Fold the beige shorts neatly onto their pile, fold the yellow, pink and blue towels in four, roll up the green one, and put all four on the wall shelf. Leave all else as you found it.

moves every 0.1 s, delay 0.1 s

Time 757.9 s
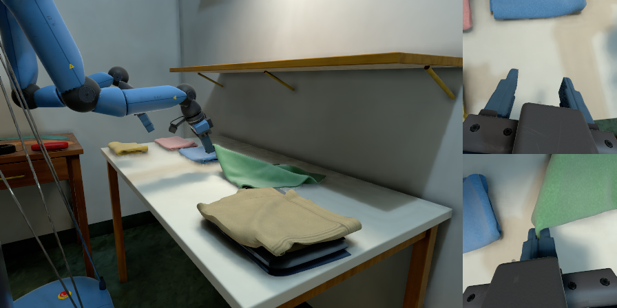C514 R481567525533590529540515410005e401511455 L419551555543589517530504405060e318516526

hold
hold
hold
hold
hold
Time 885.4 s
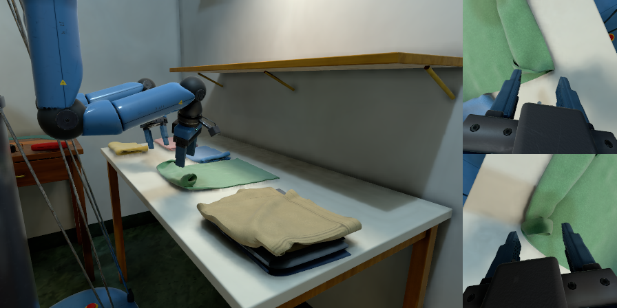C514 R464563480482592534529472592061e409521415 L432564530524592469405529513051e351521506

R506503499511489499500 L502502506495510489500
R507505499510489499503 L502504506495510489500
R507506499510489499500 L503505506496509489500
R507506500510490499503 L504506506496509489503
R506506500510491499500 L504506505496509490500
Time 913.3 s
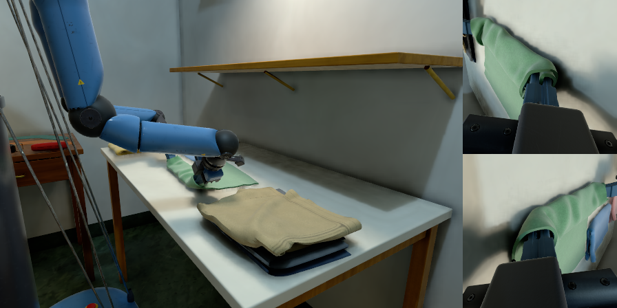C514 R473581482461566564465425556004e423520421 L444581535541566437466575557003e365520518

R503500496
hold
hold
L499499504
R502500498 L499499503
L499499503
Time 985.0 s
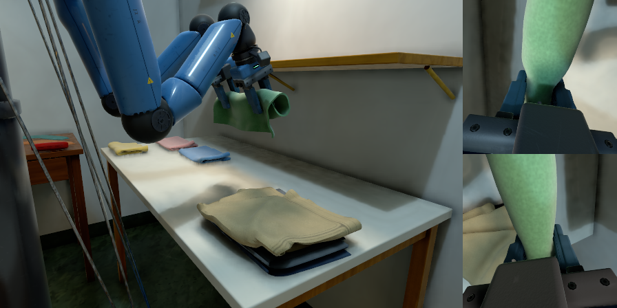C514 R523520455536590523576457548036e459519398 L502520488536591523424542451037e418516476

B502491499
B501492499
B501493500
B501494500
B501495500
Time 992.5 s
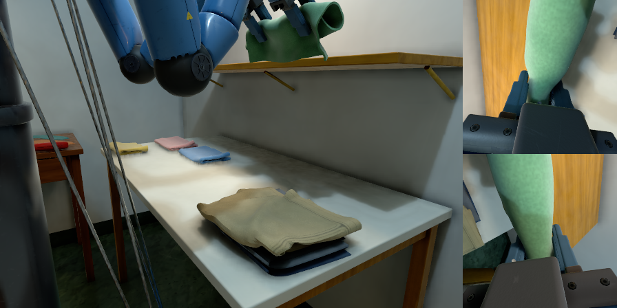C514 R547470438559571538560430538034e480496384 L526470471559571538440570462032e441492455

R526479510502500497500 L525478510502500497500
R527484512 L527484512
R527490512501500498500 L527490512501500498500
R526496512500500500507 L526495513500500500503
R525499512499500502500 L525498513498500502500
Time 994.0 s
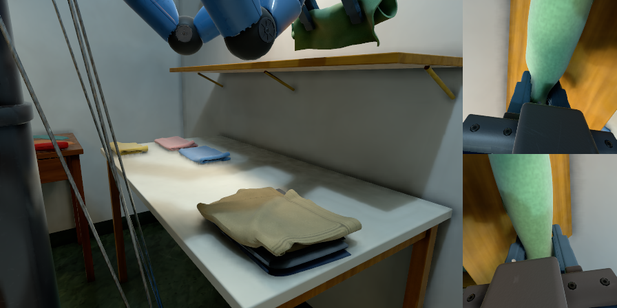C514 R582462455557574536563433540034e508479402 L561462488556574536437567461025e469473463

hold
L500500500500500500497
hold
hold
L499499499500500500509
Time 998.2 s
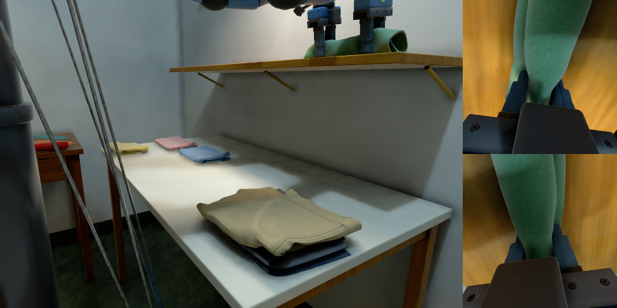C514 R593483462512599508584486553035e527455414 L572483495513599507417515447034e489443475

L499501500500500501500
hold
hold
hold
R501500500500500500509 L501501501500500501510
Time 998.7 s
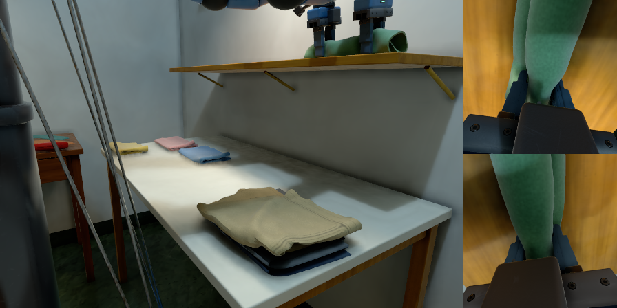C514 R593483462512599508584486553035e527455414 L572483495513599508417515447034e489443475

R502500501499500501519 L502502502500500501519
R503500502 L503501502
R503501502500500501528 L503501502499500501529
R503501502 L504501503
R503500502500500500522 L503500503500500500519
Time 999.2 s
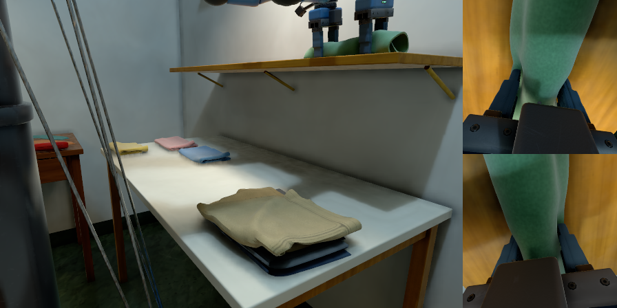C514 R594484463511599507584487553057e527453414 L573484496511599507416513447061e490440476

R502499501499500500500 L502499501500500500500
R501498501499500500509 L501499501500500501508
R501498501
R501499500500500500506 L500499500500500500507
R501498500 L501498500
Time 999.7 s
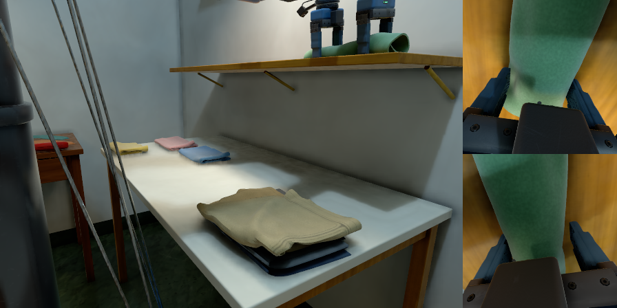C514 R596483464510599506584488553087e528451415 L574484497510599507416512447087e491436477

R501498501 L502497501
R501496501502500498500 L501496501501500498500
R500494500503500496503 L500495500503500496500
R499492499503500495500 L499493499504500495500
R499490499503500494500 L499490499503500494504
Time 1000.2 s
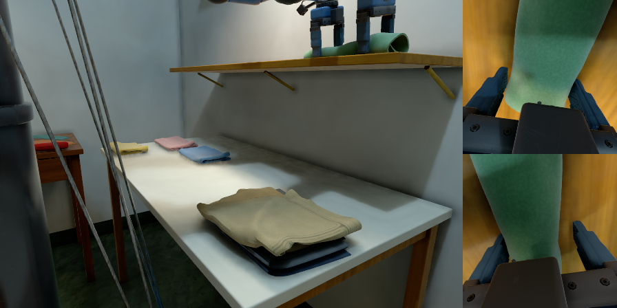C514 R596482464514599509583483553090e528452414 L575482497514599509417517447088e490438476

R498488499504500494500 L498488499503500494500
R498487499504500494500 L498487499504500494505
R498486499504500495500 L498486498504500495500
R497486499503500495504 L497486498504500495506
R497486498503500494500 L497486498504500494500
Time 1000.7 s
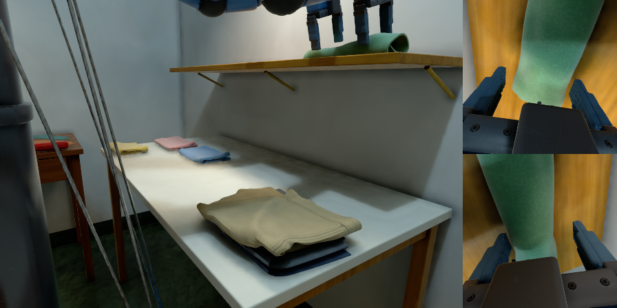C514 R595475463525596516581471551090e525458413 L574475497525596516419529449094e487447474

R497488498504500494500 L497488498503500494500
R497488498504500494500 L496488500504500494500
R496488498504500493500 L495489501505500493500
R495489497505500493500 L492489503505500493500
R495489497505500492500 L488489506505500492500
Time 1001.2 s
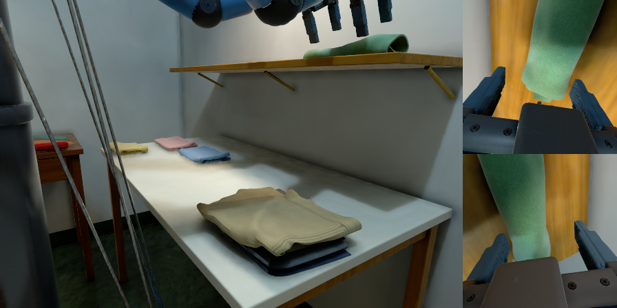C514 R594468462537590523576457548094e522463411 L572468496536590523424543452094e483455472

R494489496505500492500 L485489509505500492500
R493489496505500492500 L483489511505500492500
R492489496505500492500 L481489514505500492500
R492489495505500492500 L479490515505500493500
R491490495505500492500 L478490515505500493500
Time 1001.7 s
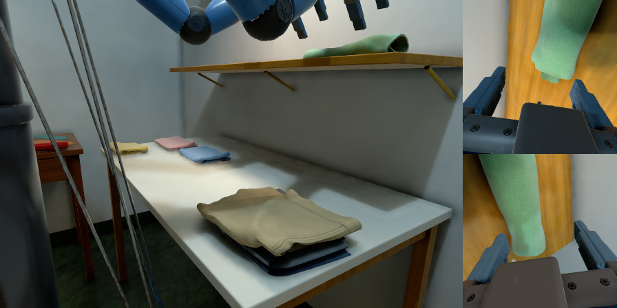C514 R590462460550581531568441543094e516470408 L563462503550581531432559456094e475466472

R491491495505500493500 L480490515505500493500
R495494497503500496500 L487494509503500495500
hold
L500500500
R501500499500500500500
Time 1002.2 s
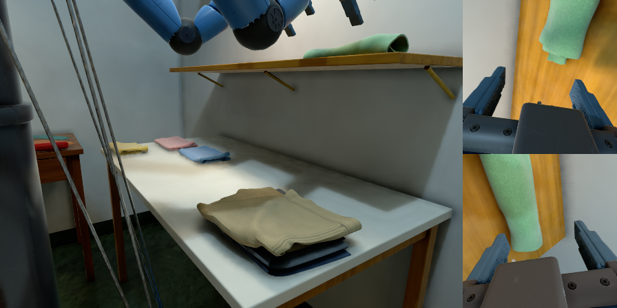C514 R587459458556575535563434540094e512475405 L556459507557574535437567460094e468472474

hold
hold
B499502500
B497507500
B495512500
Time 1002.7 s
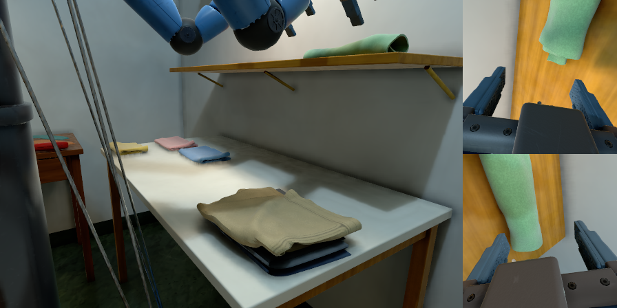C514 R587459458556575536563434540094e512475405 L556459507556575535437567460094e468472474

L498499502500500500500 B493517500
B491522500
B489527500
B488530500
R498499501 B486534500
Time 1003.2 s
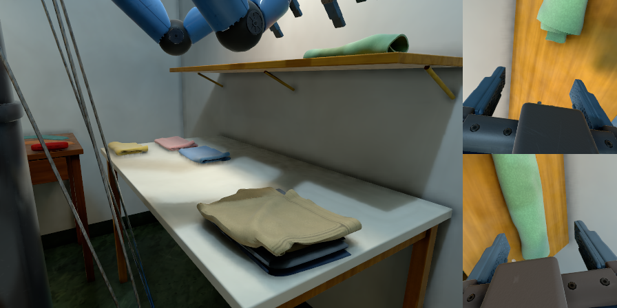C514 R577459466556575536563434540094e503475412 L546459515556575535437566460094e459472480

B484538500
B483542499
B482544499
B481547500
B480549500
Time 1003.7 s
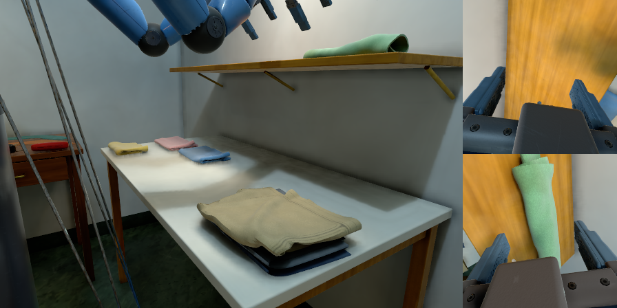C514 R557459479556575535563434540094e484475425 L526459529556575535437566460094e441472493

B479551500
B478551500
B478552500
B478553500
B478553500
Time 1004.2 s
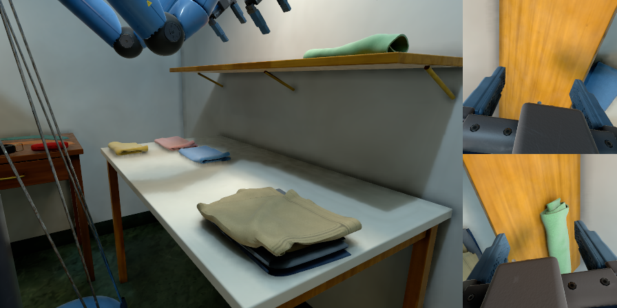C514 R532459497556575535563433540094e460475442 L501459546556575535437567460094e416472511

B479552500
B479551500
B480550500
B481548500
B482545499
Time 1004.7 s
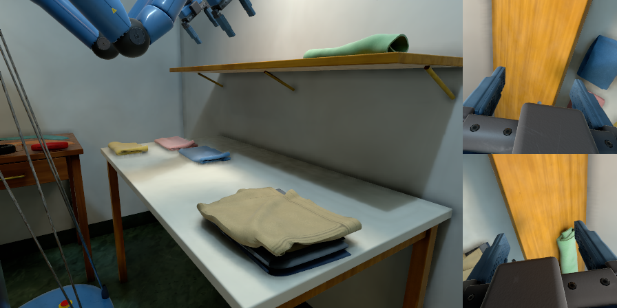C514 R507459515556575535563433540094e434475460 L476459565556575535437567460094e391472529

B482542499
B484539500
B485535500
B487531500
B489527500
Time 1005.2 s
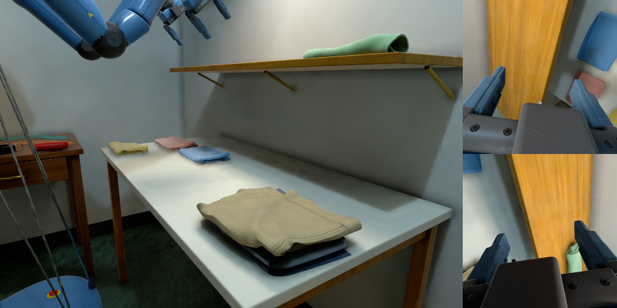C514 R488459529557575535563433540094e415475474 L457459578557575535437567460094e371472543

B491523500
B492518500
B494514500
B497509500
hold
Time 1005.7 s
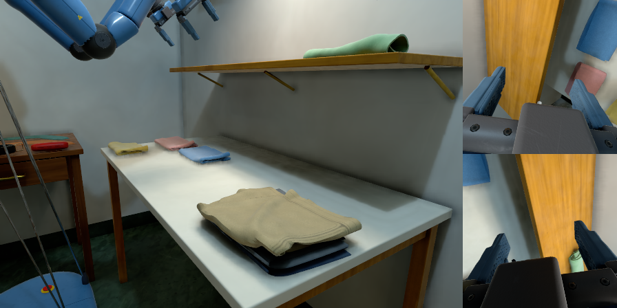C514 R479459535556575535563433540094e404475482 L448459584557575535437567460094e361472550

hold
hold
hold
hold
hold
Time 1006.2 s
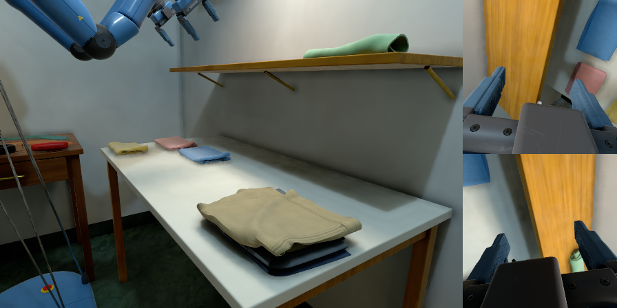C514 R479459535556575535563434540094e404475482 L449459584556575535437566460094e360472551

hold
R499502500 L499502500
R500508499e500508500 L500508499e500508500
R501514499e501515501 L501514499e501515500
R501519500e501519501 L501519500e501519500
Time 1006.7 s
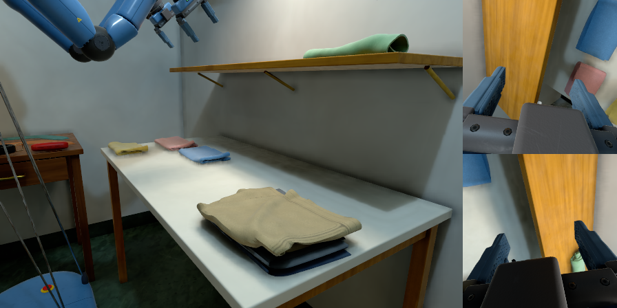C514 R478461535556575535563434540094e403476482 L448462584556575535437567460094e360474551

R501523501e499521499 L501522501e499521500
R499526500e497523498 L499526501e497523499
R499522500e498522499 L499523500e498522499
R499519500e500520500 L499519499e500520500
R500519500e500520500 L500519499e500520500
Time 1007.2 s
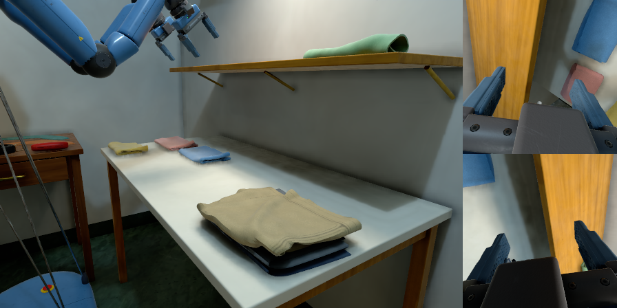C514 R479473535556575535563434540094e403488482 L448473585556575535437566460094e359485551

R500519499e500520500 L500519500e500520500
R500519499e500520500 L500519500e500520500
R500520500e500520500 L500520500e500520500
R500520501e500520500 L500520500e500520500
R499518500e500520501 L499519500e500520500
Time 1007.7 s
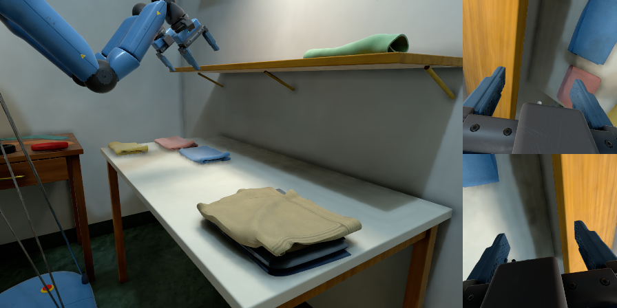C514 R479485535556575535563434540094e403499482 L448485585556575535437567460094e359496551

R499519500e500520500 L499519500e500520500
R500520500e500520500 L500519500e500520500
R500520500e500520500 L500520500e500520500
R500518499e501520500 L500519500e500520500
R500520499e500520500 L499520499e500521500
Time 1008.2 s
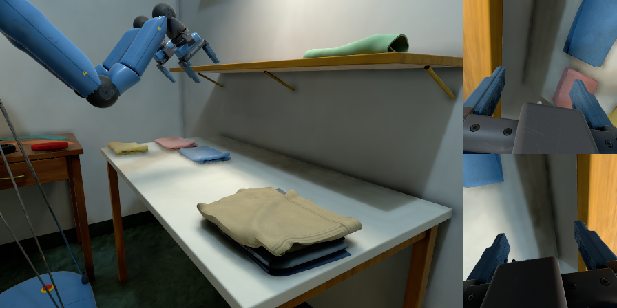C514 R479496535556575535563433540094e403510482 L448496585556575535437567460094e359507551

R500519500e500520500 L499518499e501520500
R499515500e502518502 L500515500e503518501
R499508500e503512502 L500509500e503512501
R500503500
hold
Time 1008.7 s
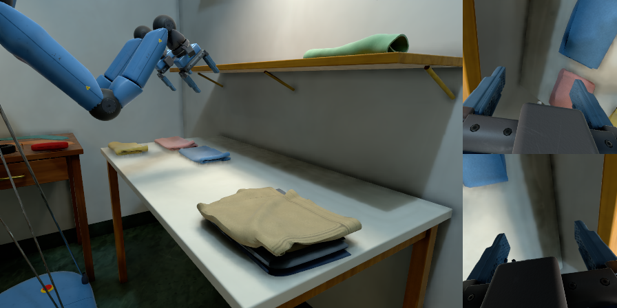C514 R479504535556575535563433540094e404520482 L448504584556575535437566460094e360517551

hold
hold
hold
R494512504498500503500 L497512500498500503500
R487524508497500505500 L493524499497500505500
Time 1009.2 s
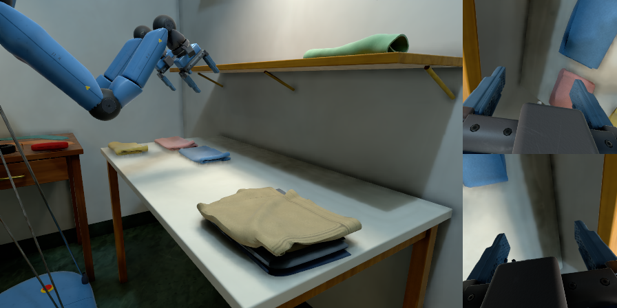C514 R479504535556575535564434540094e404520482 L448504584556575535437566460094e360517551

R483532511496500506500 L490531499496500506500
R482535512495500508500 L489535500495500508500
R481539513494500509500 L490539500494500509500
R481542513494500509500 L491542499494500509500
R483544513494500510500 L492543499494499510500
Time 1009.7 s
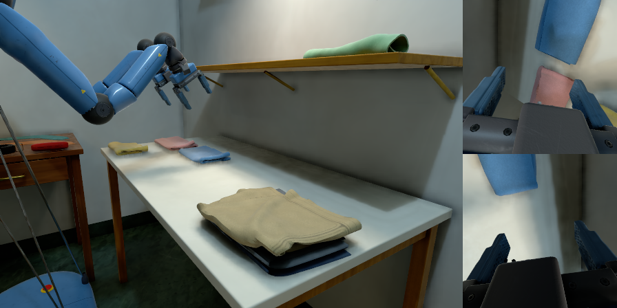C514 R470521541546584529571446545094e398523483 L443521584546584529429554455094e356521551

R485545513494499511500 L493545500493500511500
R487545512494499510500 L495545501494500510500
R489544512494500509500 L496544501494500509500
R491542511494500509500 L497542500494500508500
R493539510495500508500 L498539501495500508500
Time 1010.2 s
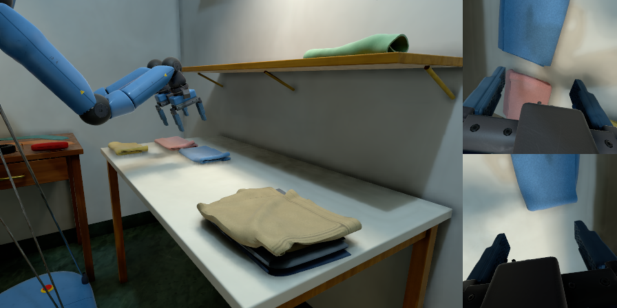C514 R462548549527595517580468551094e395524485 L440548584527595517420532449094e353523553

R495535509496500507500 L499535501495500507500
R496532507496500507500 L501531502496500507500
R497527506496500506500 L501528502496500506500
R499522505497500505500 L501523501497500504500
R500512502 L500512500498500502500
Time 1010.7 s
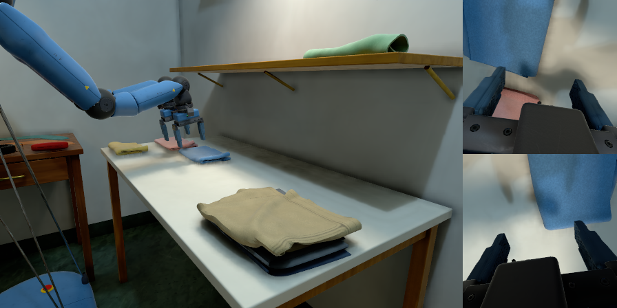C514 R460566553514599509583483553094e397520490 L440566585515599509417517447094e356520555

R500503500
hold
hold
L500500500
hold
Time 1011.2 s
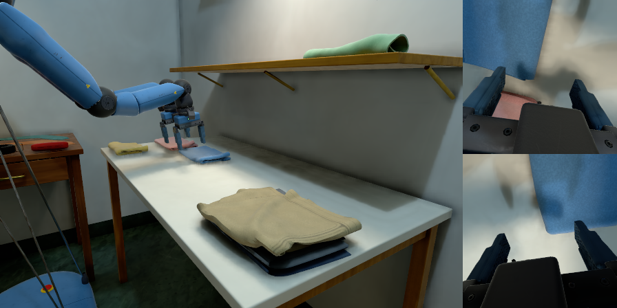C514 R460568553513599508584484553094e398518490 L440568585514599508417516447094e357519556

hold
R501500501
hold
hold
hold
R501507502499500501500 L503507500500500502500
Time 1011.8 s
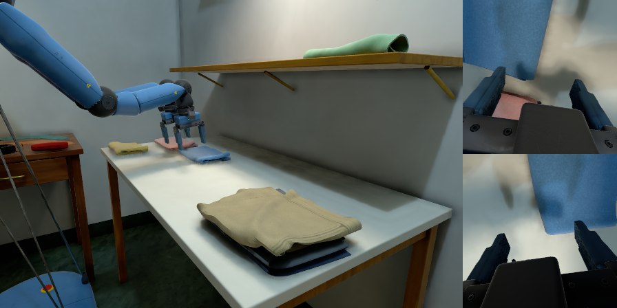C514 R460568554513599509583484553094e398518491 L440568585514599508417516447094e357519556

R502515505498500503500 L506515500499500503500
R503519506497500504500 L508519500498500504500
R504520506497500504500 L508521500497500505500
R503520504498500504500 L506520500497500504500
R502518502498500504500 L503517501498500503500
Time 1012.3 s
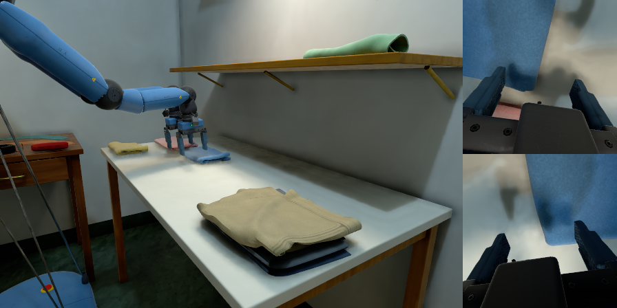C514 R462576556508600504584491553094e402512495 L443576585507600505416509447094e363512557

R501514501498500503500 L501514501498500503500
R500509500 L500510500
R499505499 L499505500
R499502500500500500500 L499502500500500500500
hold
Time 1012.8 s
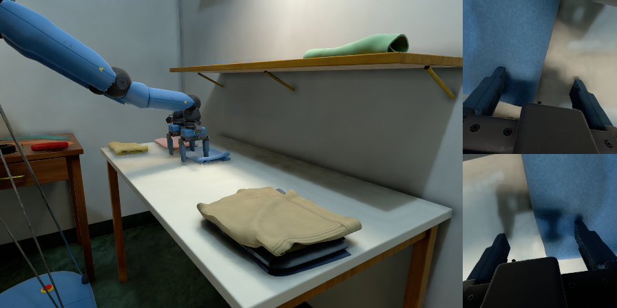C514 R462583557503600502584496553094e407504499 L444583586503600502416504447094e369504560

R500500500
L500500500
hold
hold
R499501499 L500501500
L500502500
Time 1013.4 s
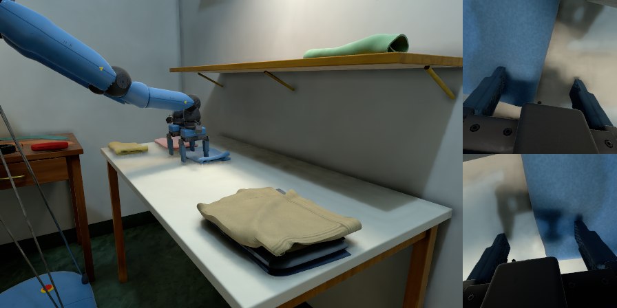C514 R462583557503600502584496553094e407503500 L444583586503600502416504447094e369504560

R500501500 L500503500
R500502500 L500503500
R500502500 L499503500
R499503500 L498503500
R495503497 L495503497
